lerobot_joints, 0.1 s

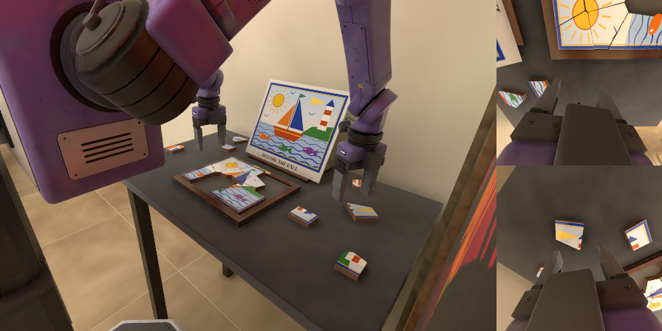R joints 135 15 -6 102 -1 -38 122, 491 -348 850, 0 0 -100, -88 47 0, 70. L joints 116 28 48 111 -58 -66 -16, 444 108 856, 1 0 -100, -97 24 -1, 69. Torso joints 731. Base. Camera -75 -531 1179, 66 60 -44, 68 -73 2
{"right_j1.pos": 135.5, "right_j2.pos": 14.8, "right_j3.pos": -6.2, "right_j4.pos": 101.7, "right_j5.pos": -1.3, "right_j6.pos": -37.8, "right_j7.pos": 122.0, "right_grip.pos": 74, "left_j1.pos": 115.8, "left_j2.pos": 28.1, "left_j3.pos": 48.2, "left_j4.pos": 110.6, "left_j5.pos": -58.4, "left_j6.pos": -65.8, "left_j7.pos": -15.9, "left_grip.pos": 73, "t1.pos": 730.9, "forward.pos": 0.0, "left.pos": 0.0, "turn_left.pos": 0.0}

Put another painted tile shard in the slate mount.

{"right_j1.pos": 133.7, "right_j2.pos": 15.1, "right_j3.pos": -9.2, "right_j4.pos": 98.7, "right_j5.pos": 3.7, "right_j6.pos": -38.6, "right_j7.pos": 129.6, "right_grip.pos": 74, "left_j1.pos": 123.4, "left_j2.pos": 39.0, "left_j3.pos": 38.3, "left_j4.pos": 118.4, "left_j5.pos": -60.9, "left_j6.pos": -62.7, "left_j7.pos": 0.2, "left_grip.pos": 73, "t1.pos": 731.4, "forward.pos": 0.2, "left.pos": 0.0, "turn_left.pos": 0.0}
